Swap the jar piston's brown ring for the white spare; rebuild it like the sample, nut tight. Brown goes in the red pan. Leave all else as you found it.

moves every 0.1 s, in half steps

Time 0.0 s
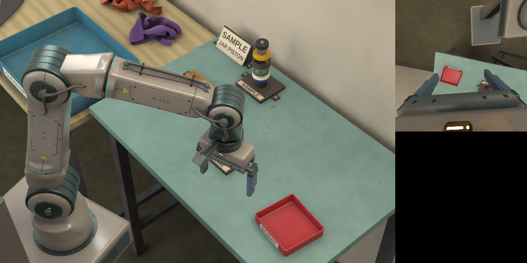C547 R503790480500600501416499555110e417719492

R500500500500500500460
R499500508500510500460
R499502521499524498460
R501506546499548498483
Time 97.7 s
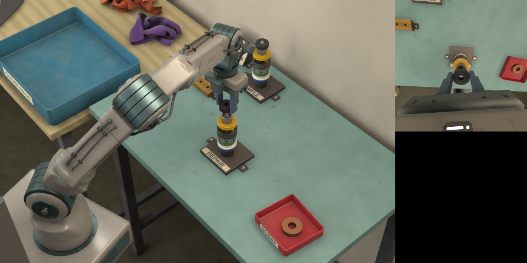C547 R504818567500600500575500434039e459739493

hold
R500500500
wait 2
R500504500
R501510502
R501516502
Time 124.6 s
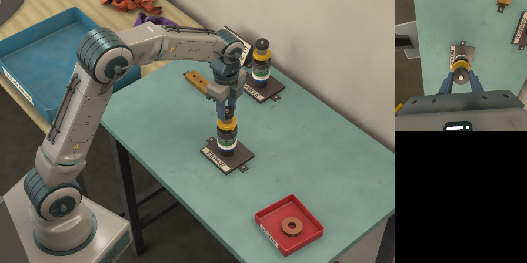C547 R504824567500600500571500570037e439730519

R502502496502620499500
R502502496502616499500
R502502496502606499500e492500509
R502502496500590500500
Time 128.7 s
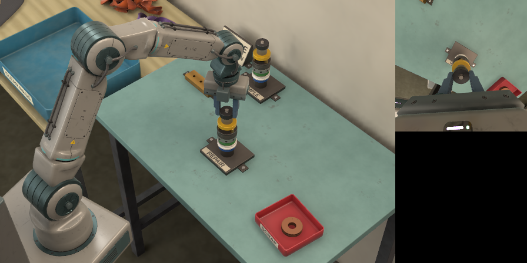C547 R504825566500600500595500470038e435730526

R503500500500544500500
R503500500500530500500
hold
hold
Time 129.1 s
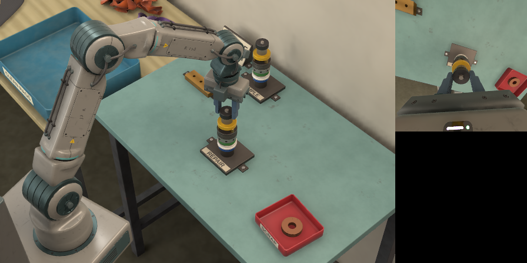C547 R504825566500600500588500452040e434730527

hold
R502500499502502499525
hold
R502500499500502500500
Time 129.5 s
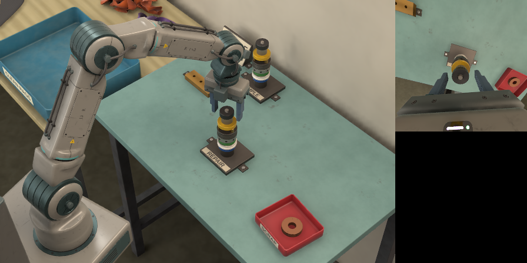C547 R505825566500600501587500451064e434730527

hold
R499492498500498500500
R497476497500492500500
R492450494500484500500
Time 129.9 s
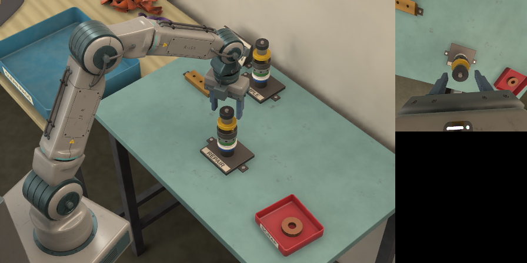C547 R504823566500600500588500453064e433730526

R481422487500474500500
R467408476500468500500
R449408464499464498500
R448428465500468500500
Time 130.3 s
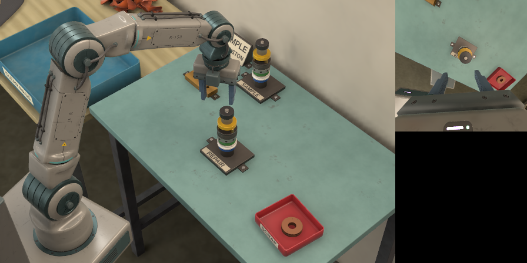C547 R498806562500600501596500472064e425724518

R457452471498476501500
R476478481498488501500
R491492492
R497500500500498500500
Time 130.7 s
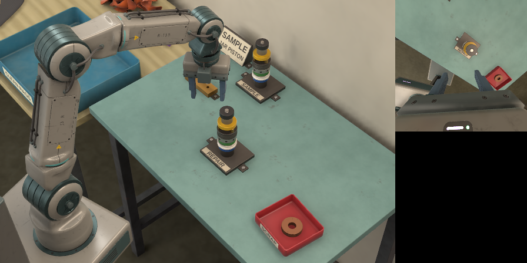C547 R492800557500600500599500483064e419721512

R500500500
hold
hold
hold
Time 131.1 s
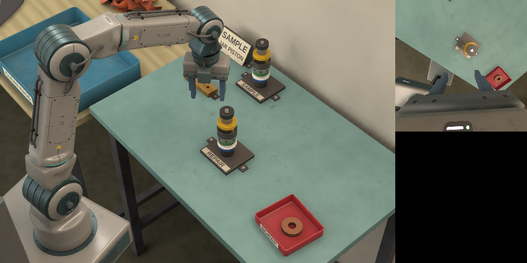C547 R492800557500600500599500484064e419721512

hold
hold
hold
hold
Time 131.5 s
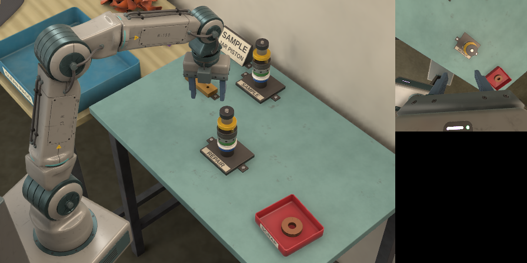C547 R492800557500600500599500483064e419721512

done
